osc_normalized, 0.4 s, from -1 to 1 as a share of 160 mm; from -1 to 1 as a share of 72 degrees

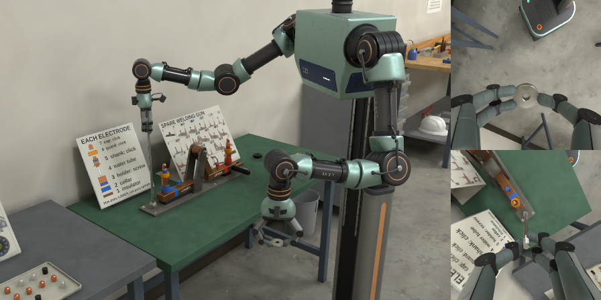R 620 -414 356, 0 0 -100, 4 100 0, 0, tips 0 -7 144, 12 9 147, -12 -3 142. L 412 332 236, 0 0 -100, -86 51 0, 28, tips 0 25 130, 12 -21 131, -12 -20 131. Base. Camera 906 1332 940, -31 -88 -36, -94 33 -1

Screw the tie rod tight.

[-0.010, -0.032, -0.001, -0.003, -0.001, -0.658, 1.00, 0.000, 0.000, 0.000, 0.000, 0.000, 0.000, 0.000, 0.000, 0.000, 0.000, 0.000, 0.000, 0.000, 0.000, 0.000, 0.79, 0.000, 0.000, 0.000, 0.000, 0.000, 0.000, 0.000, 0.000, 0.000, 0.000, 0.000, 0.000]
